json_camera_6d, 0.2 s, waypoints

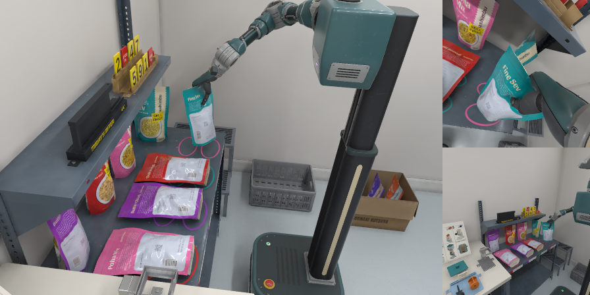R -75 -187 1431, 3 85 53, -95 -14 28, 4, tips 17 44 122, 21 64 128, 4 63 127, -12 65 122, -27 83 110. Base. Camera 850, 5 -83 -55
{"arm": {"position": [-0.075, -0.187, 1.431], "rotation": [-0.312, 0.509, -0.802, -0.949, -0.138, 0.282], "gripper": 0.004, "thumb": [0.017, 0.044, 0.122], "index": [0.021, 0.064, 0.128], "middle": [0.004, 0.063, 0.127], "ring": [-0.012, 0.065, 0.122], "little": [-0.027, 0.083, 0.110]}, "base": [0.000, 0.000, 0.000]}

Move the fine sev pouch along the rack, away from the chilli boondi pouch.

{"arm": {"position": [-0.076, -0.203, 1.439], "rotation": [-0.082, 0.544, -0.835, -0.995, 0.007, 0.103], "gripper": 0.000, "thumb": [0.019, 0.058, 0.116], "index": [0.021, 0.054, 0.125], "middle": [0.004, 0.059, 0.126], "ring": [-0.012, 0.066, 0.121], "little": [-0.028, 0.084, 0.109]}, "base": [0.000, 0.000, 0.000]}
